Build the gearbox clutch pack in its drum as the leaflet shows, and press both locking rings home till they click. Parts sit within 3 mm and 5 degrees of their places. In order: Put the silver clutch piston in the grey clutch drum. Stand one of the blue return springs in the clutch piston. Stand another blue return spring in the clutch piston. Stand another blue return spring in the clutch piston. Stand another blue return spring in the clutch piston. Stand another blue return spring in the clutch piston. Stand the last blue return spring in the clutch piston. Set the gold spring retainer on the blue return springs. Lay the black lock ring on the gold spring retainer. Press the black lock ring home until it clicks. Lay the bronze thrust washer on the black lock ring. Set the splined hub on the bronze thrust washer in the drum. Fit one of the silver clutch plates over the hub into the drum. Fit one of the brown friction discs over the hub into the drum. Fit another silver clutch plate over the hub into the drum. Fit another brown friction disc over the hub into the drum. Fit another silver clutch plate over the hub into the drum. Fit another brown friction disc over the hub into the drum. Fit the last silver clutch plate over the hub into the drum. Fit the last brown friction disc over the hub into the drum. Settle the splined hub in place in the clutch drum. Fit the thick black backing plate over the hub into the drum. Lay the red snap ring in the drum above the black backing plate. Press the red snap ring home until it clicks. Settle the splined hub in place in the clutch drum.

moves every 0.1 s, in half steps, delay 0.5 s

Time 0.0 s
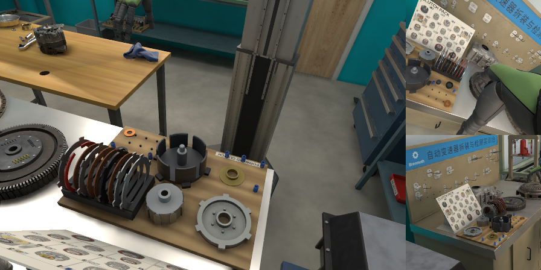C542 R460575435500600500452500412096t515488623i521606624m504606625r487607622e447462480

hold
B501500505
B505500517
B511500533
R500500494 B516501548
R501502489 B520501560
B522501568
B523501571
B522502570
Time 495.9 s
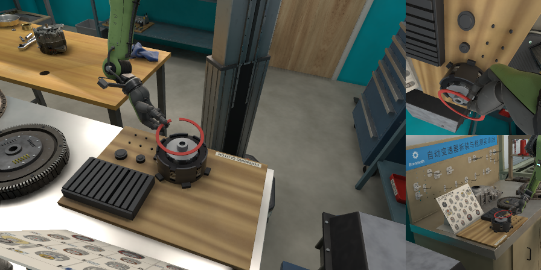C542 R481627395579495439505600498000t516541624i523554625m507553624r490543556e463539450

R499510498492506497500
R498522496485512495500
R502532499485516495500
R506536504490516496500
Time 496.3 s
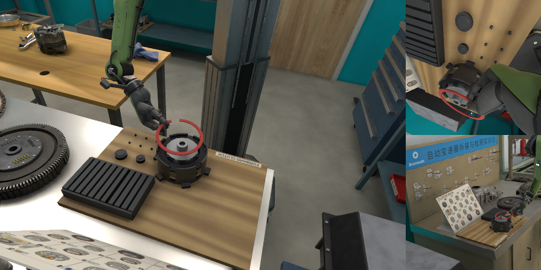C542 R480628395579494439505600497000t516541624i523554625m507553624r490543556e463539450

R509536507493514499500
R509530505498512501500
R505518502
hold
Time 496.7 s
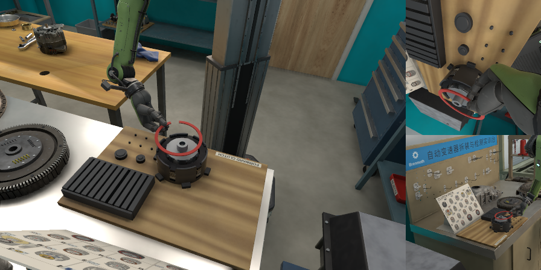C542 R480630395576490436506599492000t516541624i523554625m507553624r490543556e466544451

hold
R500500500
Rt501517493i499493497m499494497
Rt500506498i500498499m500498499
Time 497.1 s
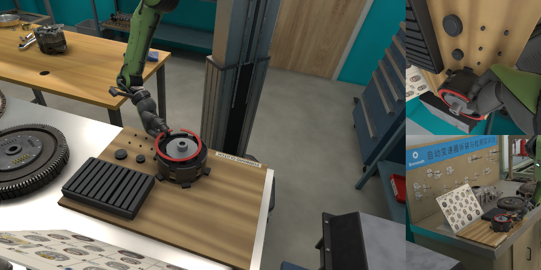C542 R481637395569485429507599486000t516541624i523554625m507553624r490543556e474554452

R498500501t500499500i500501500m500501500
R491502510500502500500t500498500i500502500m500502500
R482504520500504500500t500497500i500503500m500503500
R474496530500502500500t500496500i500504500m500504500
R470484532500498500500t500494500i500505500m500505500r500498504
R473468528498490501500t500496500i500504501r500499505
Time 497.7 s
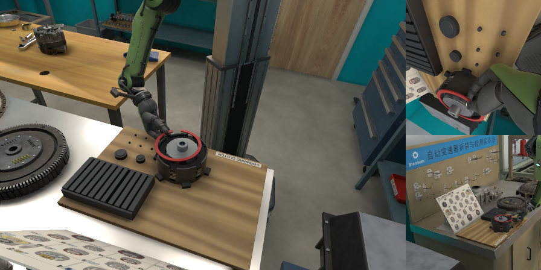C542 R481638396568485429506599486000t516539624i524554625m507554624r490543556e475555452

R482458518498484501500m499503501r500499506
R492470507r500499506
R498488501500496500500
Rr500499503
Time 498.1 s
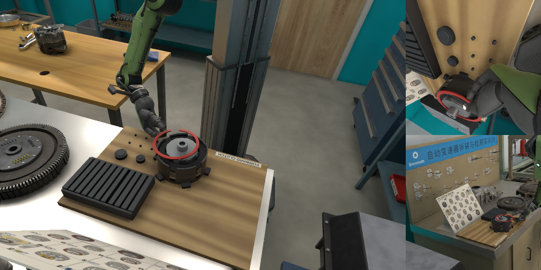C542 R477637400568485428507599486007t515536624i524558625m507558624r490543556e476556453

hold
R501500502r500500501
Rt499495501i500506501m500497497
Rt499482503i498521503m499486485
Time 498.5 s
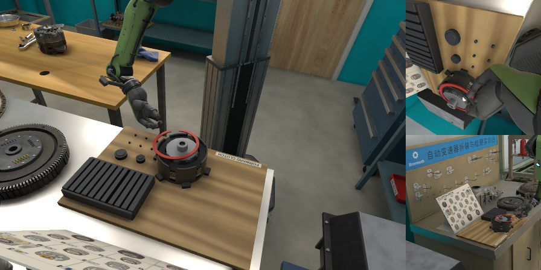C542 R474631404573485434507599486013t515533624i524562626m506561625r490541563e471550454

Rt499467501i495534500m499480466
Rt500462498i495535497m500487458
Rt501472496i494524495m501496469
Ri496511497
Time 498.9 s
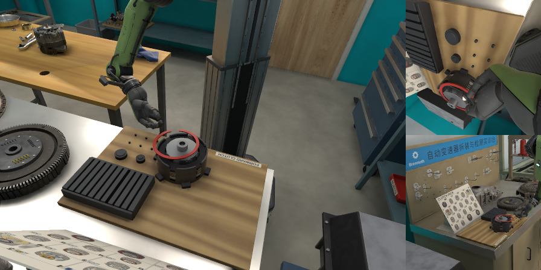C542 R474631404573485434507599486014t515533624i524562626m506561625r490540566e471550454

Ri497503499m501500495
Rm500501496
Rt500504501i499496501
R501506497504502505500t500511501i500488501
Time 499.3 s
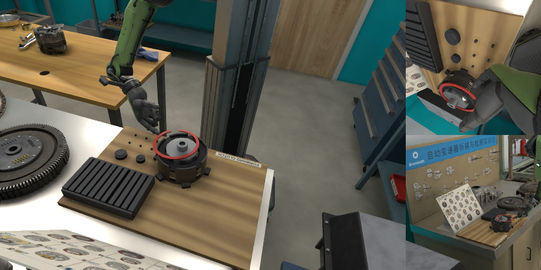C542 R474631404573485434507599486058t515497626i519599626m505542585r490540566e471550454

R502514495508502508500t500513501i500488501
R504518494509502511500t500512500i500491499
R504520494509504511500t500511500i500491500
R504520494511504511500t500512500i500489500
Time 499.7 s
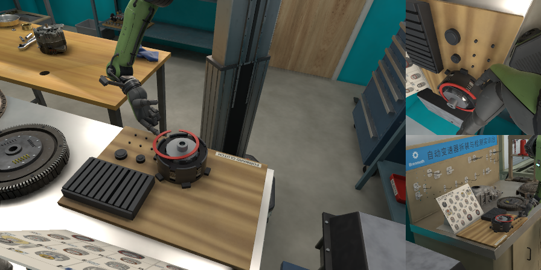C542 R474631404573485434507599486070t515488623i515604624m506543575r490540566e471550454

R507518491511504511500t500513500i500488500
R512514487506504508500t500511500i500489500
R517512482t500509500i500488500
R520506481t500509500i500488500
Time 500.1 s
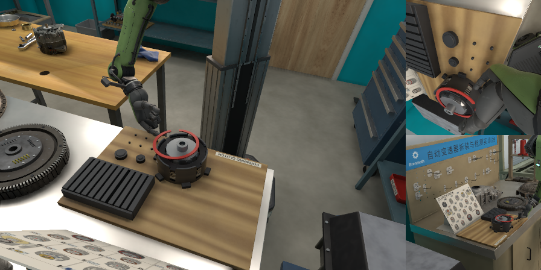C542 R474634403573493432501600491048t515503624i515590625m506544574r490540566e470548454

R518502482t500509500i500494500
R510500487t500499500
Rt500505499i500491498m500500499r500500499
R502498499t500503500i500498500m500500501r500500501
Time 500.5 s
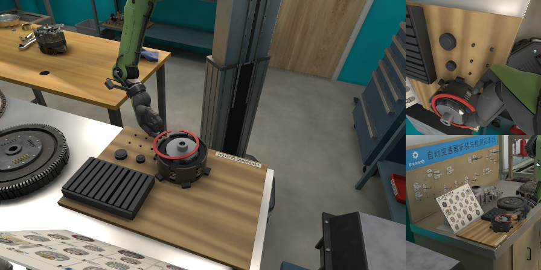C542 R477639400571501430495600497025t515518625i515574626m506543574r490540566e469547455

Rt500507499i500494499m501500500r500499500
Rt501514496i502488496m500500497r500500498
Rt499500500i499502500m500501500r499500500
Rm500500501r500500501
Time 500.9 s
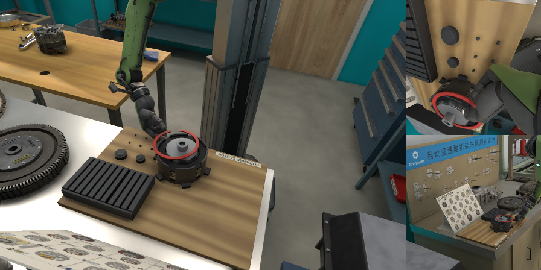C542 R479639397571501430495600496017t515524625i516568626m506543574r490540566e469547454

Rt499493502m500500502
R498500501
hold
hold
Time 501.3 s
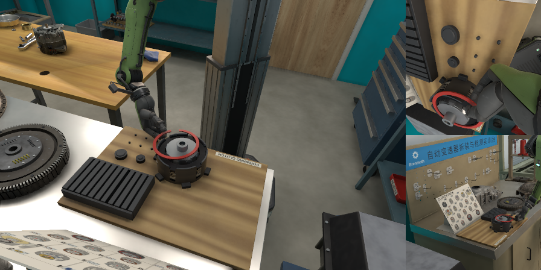C542 R479639397571501430495600497000t516534622i517556623m506543572r490540565e469547454

hold
hold
R502500499t500505500i500496500
R504500498
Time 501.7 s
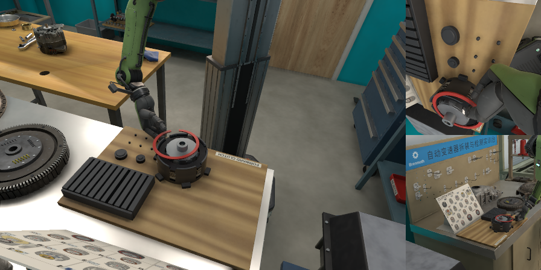C542 R479639397571501430495600497011t515528624i515565625m506544574r490540566e469547454

Rt500505500i500495500
Rt500504500i500495500
Rt500504500i500495500
Rt500504500i501495500
Rt500504500i501495500
Rt500504500i501495500
Rt500504500i500495500
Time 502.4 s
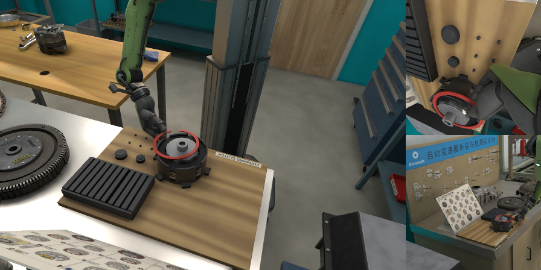C542 R479639397571501430495600496005t515533624i515561625m506544574r490540566e469547454

R501496497504502498500t500502499i500498499
R502488495507500495500t501506497i501494497m500500499r500500498
R508484492508500494500t501510496i502491496m500500497r500500497
R513486488507500497500t501512496i501493497
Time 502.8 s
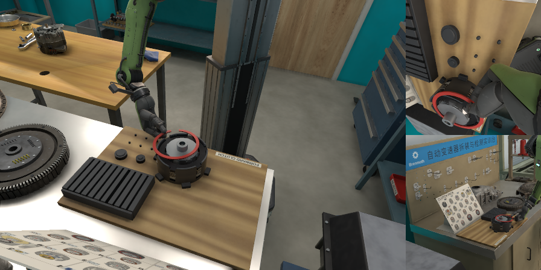C542 R479639397571501430495600496000t515537624i516555626m506544574r490540566e469547454

R515490485504500498500t501513496i501494497m500500497r500500497
R514494486503498501500t501512496i501495497m500500497r500500497
R512496487i501495497m500500497
R509496490503498503500i501495497m500500497r500500497
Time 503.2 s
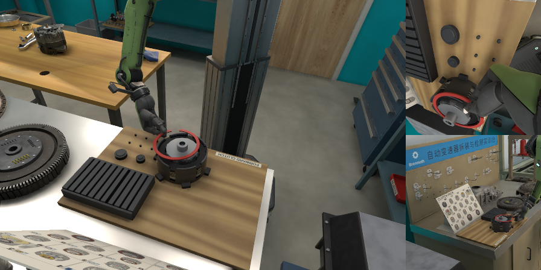C542 R479638396571502429496600499000t515537625i517551625m506544574r490540566e468545454

R508498493504498505500
R507498495505498507500i501495497m500500497r500501497
R505498496
R503500497501500502500i501495497m500500497r500501498
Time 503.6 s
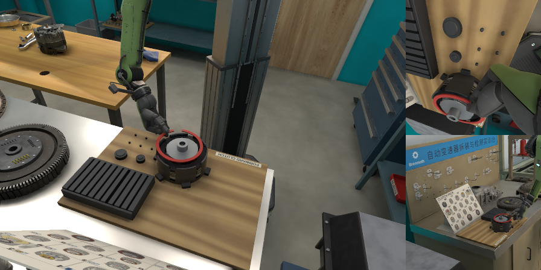C542 R482636394571504430498600503000t515537624i517550625m506544570r490540562e465542453

R502500499
hold
Rt502512496i501495497m500501498r500501499
R500498500501500502500t501506498i500497499m500501499
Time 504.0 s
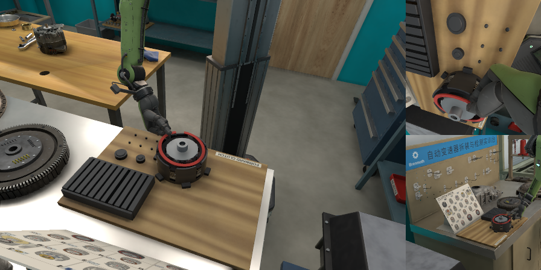C542 R484636392572508431494600506000t515537624i517550625m506544567r490540559e463540451

R498496501503500503500t499500500i500501500m500500501r500500501
R498494501506500504500t500499500i500502501r500499501
R498494501507500506500t500498500i500503501
R498494501507498506500t500497499i499505501
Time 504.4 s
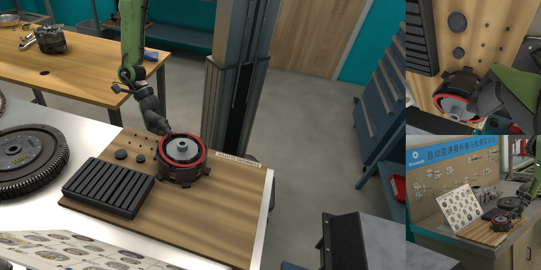C542 R484636391572509431493600506000t515537624i517550625m506544564r490541557e463539451

R499494503508498503500t500493500i498511501m500499502r500500502
R498498505t500495500i498513499m500499506r500499505
R494502507503500501500t500499500i498514498m500500506r500499506
R491502510501502502500t500503500i499511496m500500503r500499506
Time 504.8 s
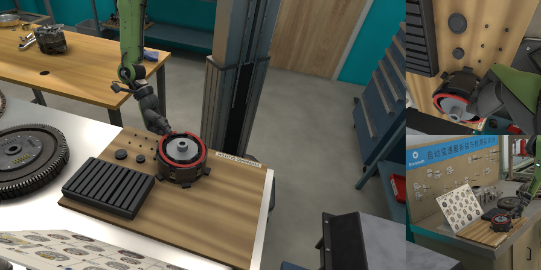C542 R484635392572512432492599509000t515535625i517550625m506544564r490542557e462537450

R488504513i499511499m500500502r500500504
R487504516m500500502
R483502518i498508502
R488500513i499500502m500500502
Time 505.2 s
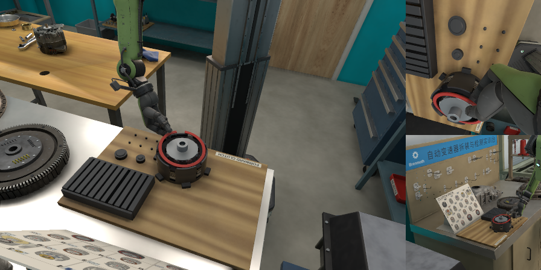C542 R483634392572517433489598513006t515529624i515558627m506543567r490541559e460534449

R494498507i500493502m500500502
R499498503i501491501
hold
hold
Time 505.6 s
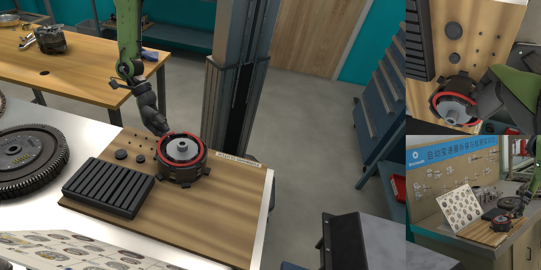C542 R481635395572518433488598514009t515532624i515569624m507543572r490540565e460534450

R500490496499494498500
R500482494501490497500
R504486490
R510494487
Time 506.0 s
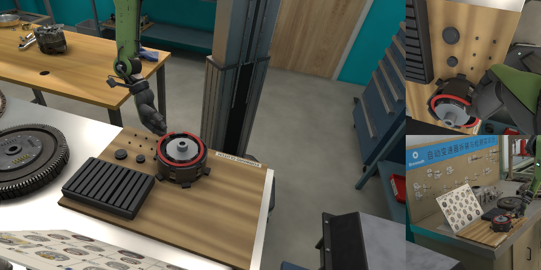C542 R479635396572518433488598514006t515532624i515564626m507543574r490540565e460534451

R511502489500500500500
R510504492500502500500
R507506495500504500500
R505504496
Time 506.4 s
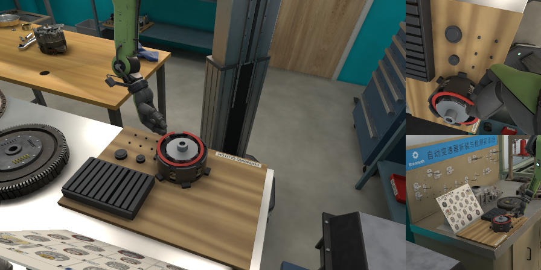C542 R479633396574518436488598514005t515532624i515561626m507543574r490540565e459531449

hold
R502496499500498500500
R497486503500494500500
R492480506502490499500
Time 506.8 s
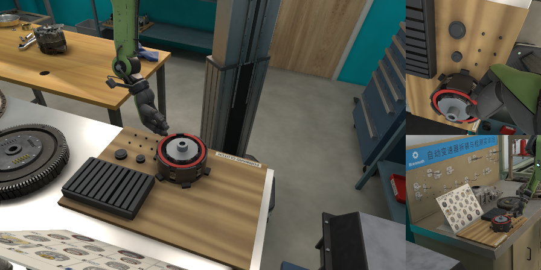C542 R481633394574518435489598514005t515532624i515561626m507543574r490540565e459532448

R492486506502492499500
hold
hold
R502500499
